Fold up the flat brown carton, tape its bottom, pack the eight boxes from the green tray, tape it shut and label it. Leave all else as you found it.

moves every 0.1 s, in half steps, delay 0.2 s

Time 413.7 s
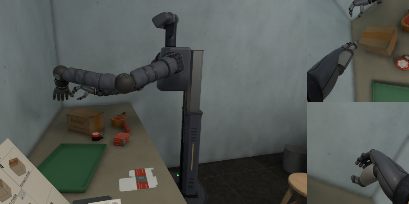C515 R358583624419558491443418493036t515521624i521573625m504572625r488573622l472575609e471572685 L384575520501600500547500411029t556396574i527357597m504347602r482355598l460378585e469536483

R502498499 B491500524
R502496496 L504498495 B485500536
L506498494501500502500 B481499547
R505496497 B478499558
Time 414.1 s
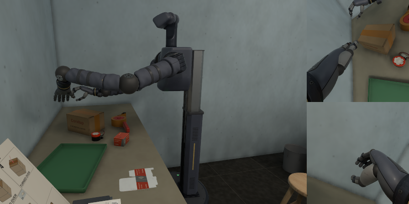C515 R360583612420558486443418490036t515521624i521573625m504572625r488573622l472575609e469572680 L393575510501600500552499415029t556396574i527357597m504347602r482355598l460378585e480536479

R502498496 L503498498 B475498565
B472498569
B471498572
L504498502 B470498574
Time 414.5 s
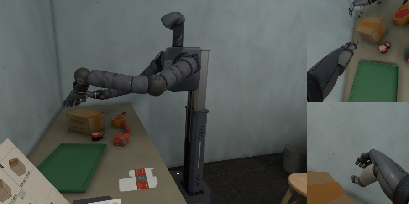C515 R371583578424558470446418479036t515521624i521573625m504572625r488573622l472575609e464572666 L423575484500600500568500427029t556396574i527357597m504347602r482355598l460378585e515536471

B470498575
B472498572
B474498567
B476498560
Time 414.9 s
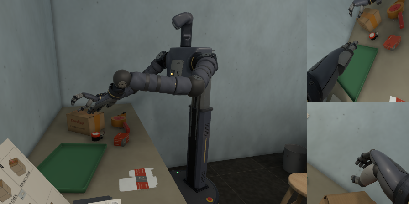C515 R389583546431558456452418468036t515521624i521573625m504572625r488573622l472575609e463572653 L459575465500600500581500442029t556396574i527357597m504347602r482355598l460378585e546536470

B479499551
B483499540
R498502504 L497500502 B488499530
R495502503 L494502501 B493500519
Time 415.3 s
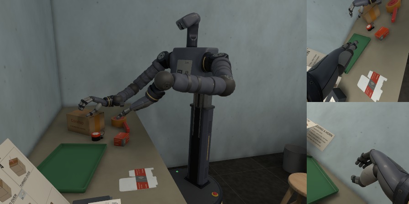C515 R410582522440558444458418460036t515521624i521573625m504572625r488573622l472575609e464572639 L493575454500600500590500457029t556396574i527357597m504347602r482355598l460378585e580536475

B498500509
R496502500 L493502500 B503500509
L496500500 B510500519
L501500497 B517500533
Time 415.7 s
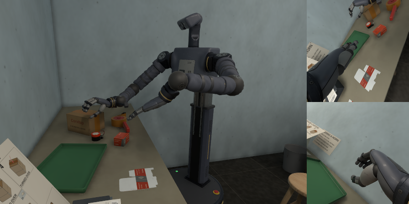C515 R416583515443558441460418458036t515521624i521573625m504572625r488573622l472575609e464572633 L502575452500600500592500462029t556396574i527357597m504347602r482355598l460378585e591536478

L505502493 B524501545
R502502492 B529501556
B533502563
B536502570
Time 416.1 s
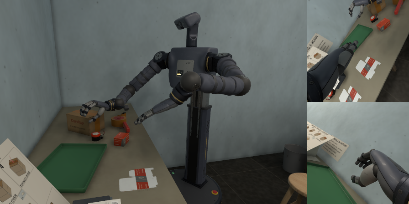C515 R423583488451558434466418454036t515521624i521573625m504572625r488573622l472575609e455572611 L517575436500600500596500474029t556396574i527357597m504347602r482355598l460378585e601536473

R502500499 L503500501 B539502573
B540503575
B540503577
B538503573
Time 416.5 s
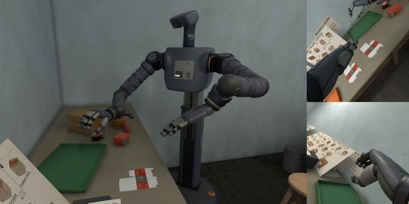C515 R442583444467558425477418447036t515521624i521573625m504572625r488573622l472575609e447572572 L545575414500600500600500495029t556396574i527357597m504347602r482355598l460378585e620536469

R503498501498500501500 B536502567
R500496504 B532502560
B528502552
B522501542
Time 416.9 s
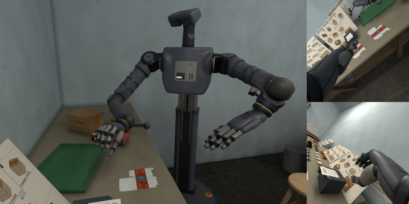C515 R466583410481557420487418444036t515521624i521573625m504572625r488573622l472575609e447573541 L573575401500600501599500514029t556396574i527357597m504347602r482355598l460378585e634536468

R499500503 L498498501 B516501528
B509501516
R494498506 L493496504
hold
